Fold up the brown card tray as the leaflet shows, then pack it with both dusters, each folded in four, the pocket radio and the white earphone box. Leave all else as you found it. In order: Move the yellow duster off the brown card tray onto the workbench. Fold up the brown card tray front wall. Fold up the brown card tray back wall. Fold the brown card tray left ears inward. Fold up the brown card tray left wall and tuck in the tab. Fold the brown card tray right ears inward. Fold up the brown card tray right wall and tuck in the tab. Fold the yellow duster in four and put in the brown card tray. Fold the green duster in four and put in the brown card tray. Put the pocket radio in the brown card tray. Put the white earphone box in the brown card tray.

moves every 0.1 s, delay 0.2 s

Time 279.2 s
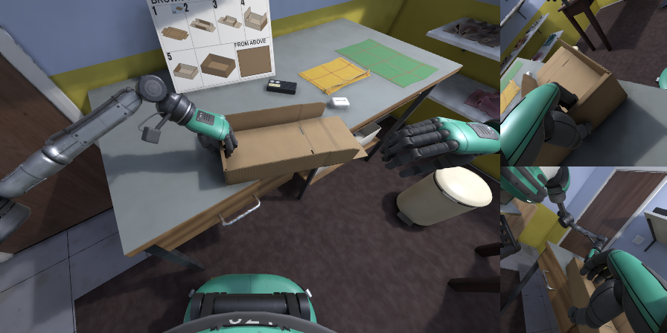C555 R576576298441581500419441500054t515512624i521581625m504582625r487582621l473585609e629530223 L480601328507600500400507501003t517459622i519440625m505443623r488445621l472443609e399566269 E500544

hold
hold
hold
hold
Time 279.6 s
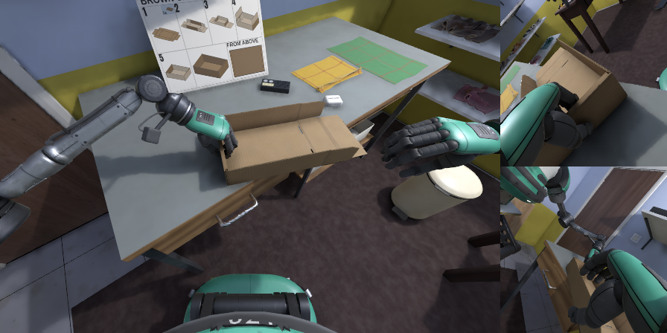C556 R576576298441581500419441500054t515512624i521581625m504582625r487582621l473585609e629530223 L480601328507600500400507500003t517459623i521440625m505443623r488446621l472443609e398566269 E500544

hold
hold
R498501500 L498501501t498470484
R495501499 L496501503
R490502499500501500500 L492501506500501500500
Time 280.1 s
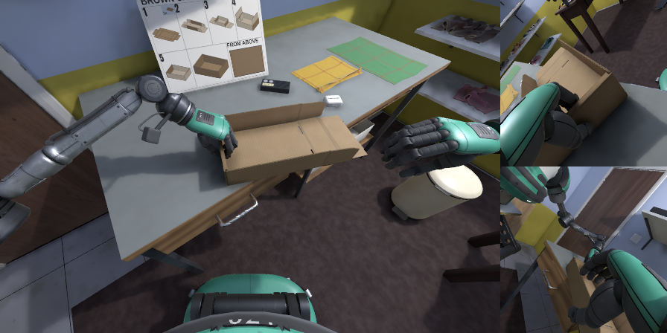C556 R576576298441581500419441500054t515512624i521581625m504582625r487582621l473585609e629530223 L480601328507600500400507500003t517459623i521440625m505443623r488446621l472443609e398566269 E500544

R486502499500502500500 L490500508500502500500
R483502499500502500500 L487500510500503500500
R482502499500502500500 L485501511500503500500
R481503500500502500500 L485501512500503500500
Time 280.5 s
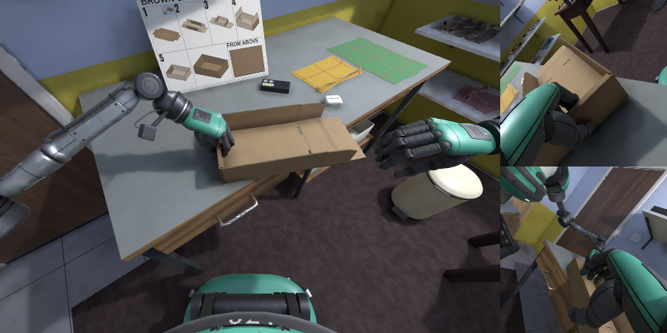C556 R572577298441581501419441502054t515512624i521581625m504582625r487582621l473585609e629530223 L477601330507600500400507502003t517459623i521440625m505443623r488445621l472443609e399565270 E500544

R480503500500502500500 L485501512500503500500
R479503499500502500500 L485500512500503500500
R480503499500502500500 L484501512500503500500t498470483i499520491r501504498
R480503499500503500500 L484501512500503500500
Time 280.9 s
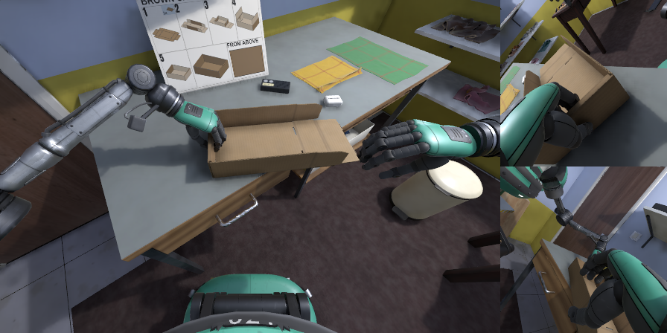C556 R564577298442581502419442504054t515512624i521581625m504582625r487582621l473585609e629530223 L471601335507600499400507507003t516459623i521440625m505442623r487445621l472443609e400564271 E500544

R480503499 L484501512500503501500
R480503499501502501500 L484500512501503501500
R480503499501502501500 L485501512501503500500
R480503499500503500500 L485501512500503500500
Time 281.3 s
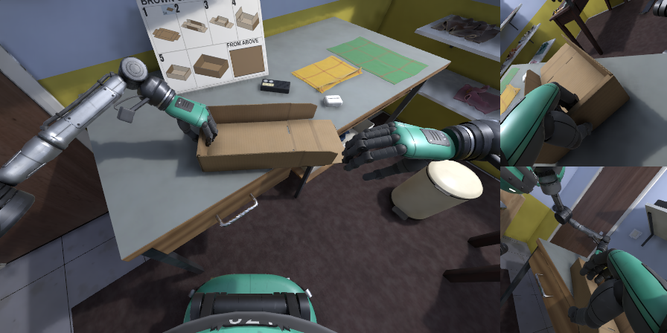C556 R555578298442581504419442506054t515512624i521581625m504582625r487582621l473585609e629530224 L464601340507600499401507511003t516459623i520440625m505442623r488445621l472443609e401563273 E500544

R480502499 L484500512
R480502499500502500500 L484500512500502500500
R481503499500502500500 L485501511500503500500
R482503499500502500500 L487501511500503500500
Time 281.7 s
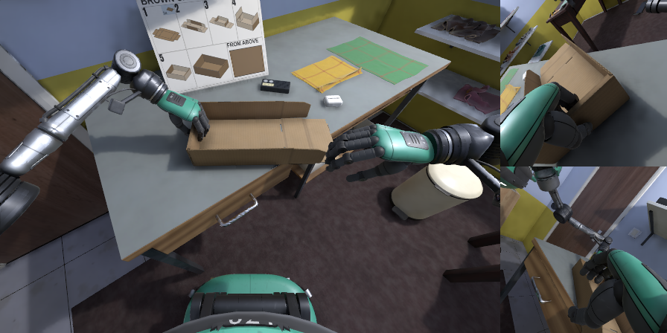C556 R547579298442581506419442509054t515512624i521581625m504582625r487582621l473585609e629531226 L458601345507600499401507515003t516459623i520440625m505442623r488445621l472443609e403561276 E500544

R485502499500502500500 L488501509500502501500
R489502499 L491500507
R493501499 L494501504501501500500
R496501500
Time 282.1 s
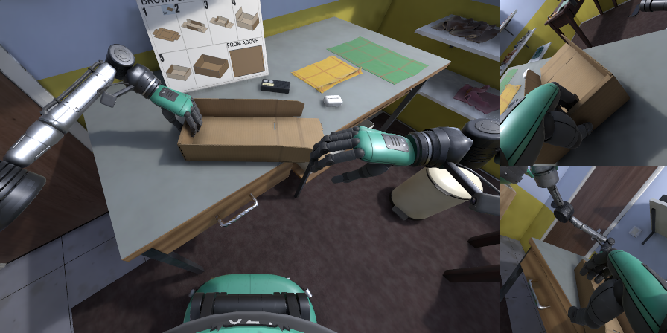C556 R540580298442581507419442511054t515512624i521581625m504582625r487582621l473585609e629532227 L452601349507600498402507518003t516459623i520440625m505442623r488445621l472443609e405559279 E500544

hold
Lt498470484m500509496
hold
hold
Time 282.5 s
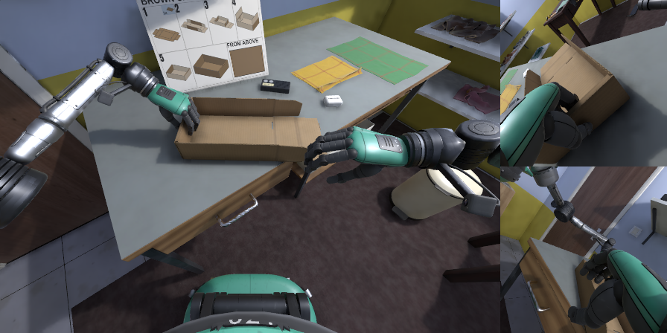C556 R538580298442581508419442511054t515512624i521581625m504582625r487582621l473585609e628533228 L451601350507600499402507519003t515459623i520440625m504442623r488445621l472443609e406559279 E500544

hold
R500501499 L500500500
hold
R500500499 L500500499
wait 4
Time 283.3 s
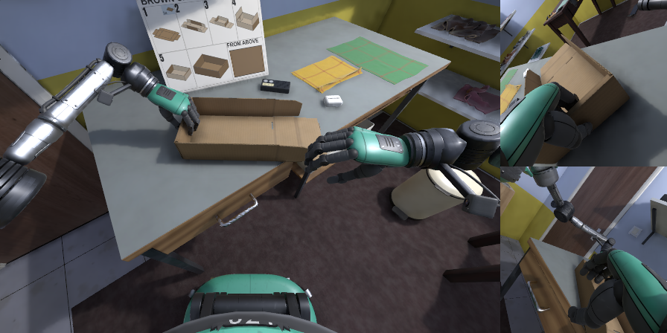C556 R538580298442581508419442511054t515512624i521581625m504582625r487582621l473585609e628532228 L451601350507600499402507519003t515459623i520440625m504442623r488445621l472443609e405559279 E500544

L501501500500501500500
L502500500500502500500
L503500500500503500500
L504501500500504500500
L505501500500504500500
L505501500500503500500
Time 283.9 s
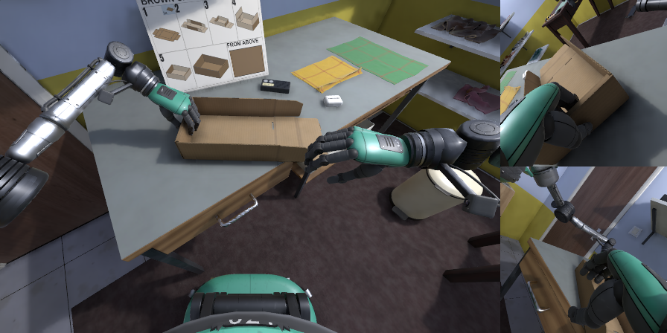C556 R538580298442581508419442511054t515512624i521581625m504582625r487582621l473585609e629532228 L452601350507600499403507522003t515459623i520440625m504442623r488445621l472443609e407559280 E500544

L503502499500503500500
hold
hold
hold
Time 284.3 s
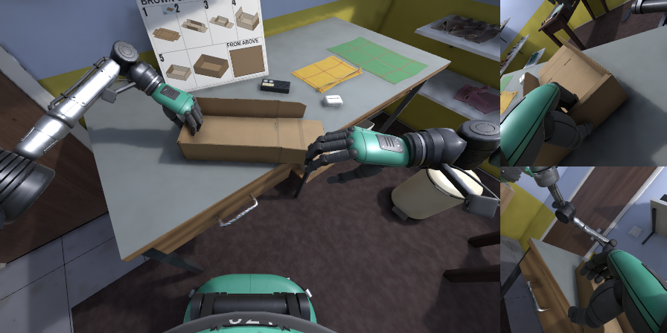C556 R538580298442581508419442511054t515512624i521581625m504582625r487582621l473585609e628532228 L454601350507600498404507526003t516459623i519440625m504443623r488445621l472443609e408559281 E500544

L500501500500499500500t495476488i501516493m500507496r500502499
L500501500500497500500t496483493i501512496m500505498r500501500
L500501500500497500500t498494498i500504499m500502499
L500501500500497500500t500501500i499500500m500499500r501500500l500499500
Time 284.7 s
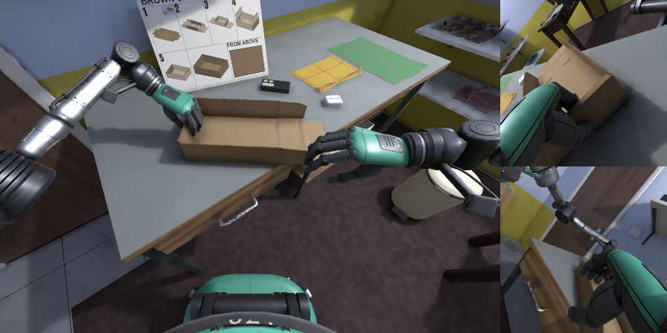C556 R538580298442581508419442511054t515512624i521581625m504582625r487582621l473585609e628532228 L454601350507600498403507524004t515460623i521440625m504442623r488445621l472443609e408559281 E500544

L500501500500496500500i499499500m500499500r500499499l500498500
L500501499500496500500i499500500r500500499l500499500
L500501499500497500500i500499500r500500499l500499500
L500501500500497500500t500502500i500497500m500497500r500498500l500497500
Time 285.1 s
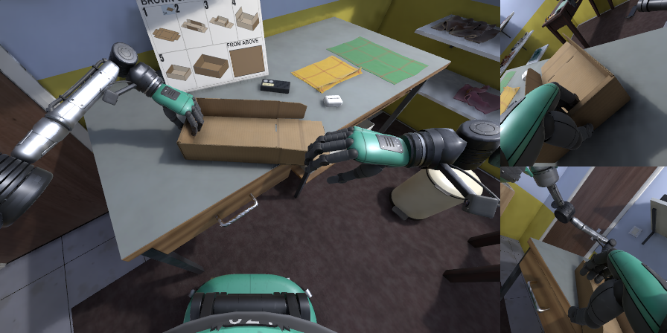C556 R538580298442581508419442511054t515512624i521581625m504582625r487582621l473585609e628532228 L454601350507600498402507519007t516462623i520439625m504441624r488443621l472442609e407560280 E500544

L500501500500496500500t499511500i500492500m500490501r500491500l500492500
L500501500500496500500t499514500i501493500m500488501r500489500l500492500
Lt499511501i501496500m500493501l500491500
Lt500504501i501500500m500500501r500496501
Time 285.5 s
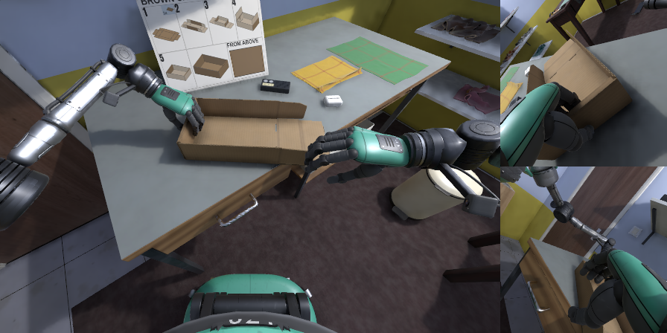C556 R538580298442581508419442511054t515512624i521581625m504582625r487582621l473585609e628532228 L454601350507600499401507515023t515470623i520432625m504433625r488436621l472435609e405560278 E500544

hold
hold
L500499500
L500496500t500502500i500497500m500498500r500497500l500497500
L500492500m500497500
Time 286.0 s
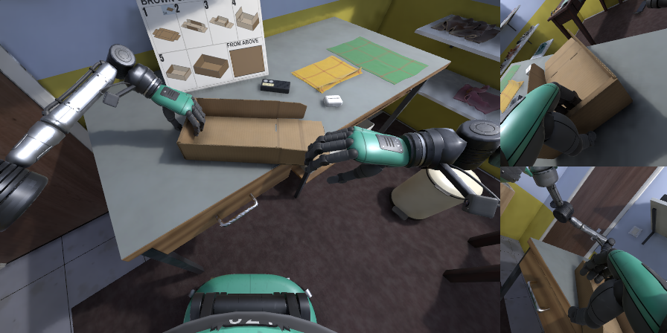C556 R538580298442581508419442511054t515512624i521581625m504582625r487582621l473585609e628532228 L454601350507600499401507514027t515474624i521432625m504432626r488432622l473430609e405560278 E500544

L500490499i500498500e496493501
L500487499t500504500i500497500m500496500r500497500l500497500
L500485500t500503500m500498500
L501484500t500506500i500495500m500495500r500495500l500495500
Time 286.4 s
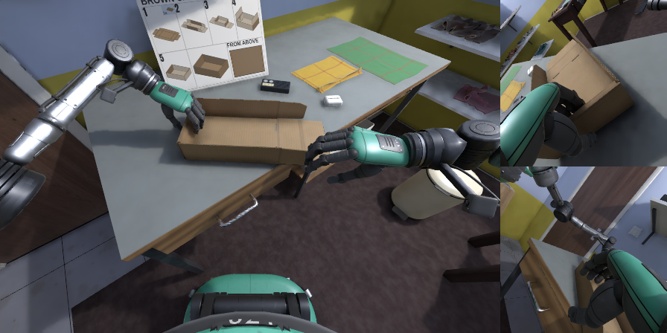C556 R538580298442581508419442511054t515512624i521581625m504582625r487582621l473585609e628532228 L454597350507600499401507514032t515476624i521430625m504430626r488429622l473427609e404558279 E500544

L501484500t500502500i500498500m500498500r500498500l500498500
L502484500t500506500i500494500m500494500r500494500l500494500
L502485499t500502500i500498500m500498500r500498500l500498500
L504487499500499500500t500507500i500494500m500494500r500494500l500494500
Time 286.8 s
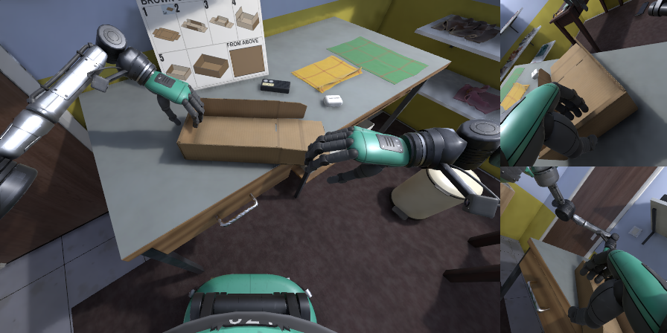C556 R538580298442581508419442511054t515512624i521581625m504582625r487582621l473585609e629532228 L454590350507600499401507514040t515481624i521426625m504425626r488425622l473423609e404556280 E500544

L506489499t500502500i500499500m500499500r500499500l500499500
L509493499500498501500t500507500i500494500m500494500r500494500l500496500
L512496498500498501500t501501500i500498500m500499500r500498500l500499500
L514498498500498501500t501507500i500493500m500493500r500493500l500493500
